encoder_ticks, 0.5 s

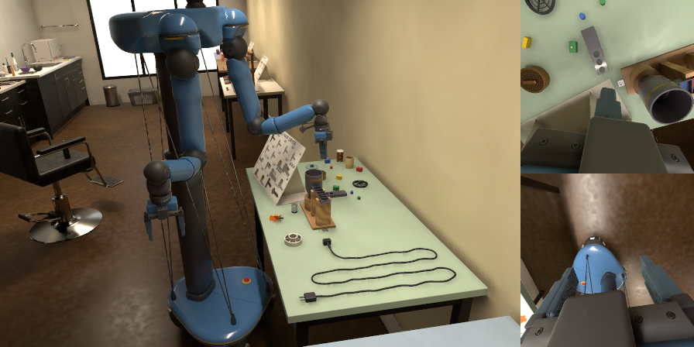R joints 80 -6 117 0 -111 -25, 135 -520 188, 0 0 -100, -82 -58 0, 94. L joints 2 8 107 1 -110 -2, 486 229 219, 8 -1 -100, 0 -100 1, 0. Torso joints 832. Base. Camera 883 -1447 886, -36 84 -40, 93 37 -5
2956,1982,3377,2047,783,1764,94,2073,2134,3271,2054,794,2026,0,832,0,0,2048

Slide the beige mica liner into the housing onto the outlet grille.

2955,1982,3378,2047,783,1765,94,2272,2209,3156,2047,832,1999,0,832,0,0,2048
